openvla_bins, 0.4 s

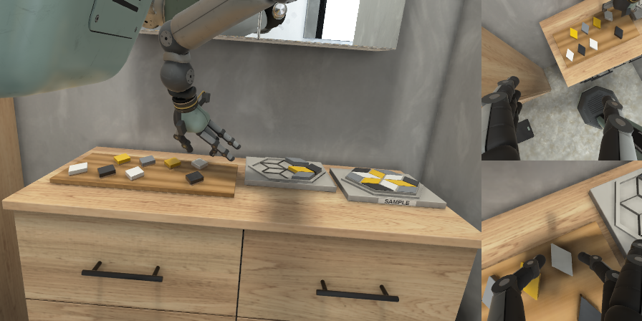R -111 -30 925, 14 70 70, 93 15 -34, 51, tips 0 -35 145, 23 103 129, 0 34 147, -23 102 129. L -483 -235 581, 6 75 66, 85 31 -42, 126, tips 0 76 145, 23 -74 147, 0 -74 147, -23 -74 147. Base. Camera 315, 7 -95 -29

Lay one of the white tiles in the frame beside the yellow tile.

126 148 133 128 130 128 98 128 129 128 128 128 128 128 126 128 128 128 128 128 128 128 128 128 128 255 128 128 128 128 128 128 128 128 128 128 128 128 128 128 128
